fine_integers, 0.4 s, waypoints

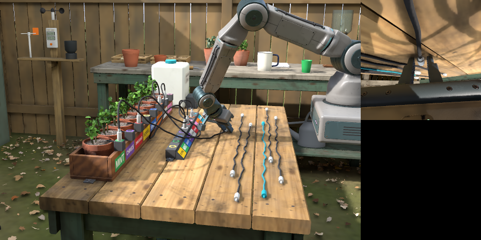R 489 -109 16, -34 -63 -70, 88 -48 0, 23. Base. Camera 325 1576 487, 20 -95 -25, -98 -21 1
48889,-10850,1557,22216,13134,-9336,2266,0,0,0

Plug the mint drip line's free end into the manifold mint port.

48894,-10862,1575,22304,13166,-9243,0,10,0,-1
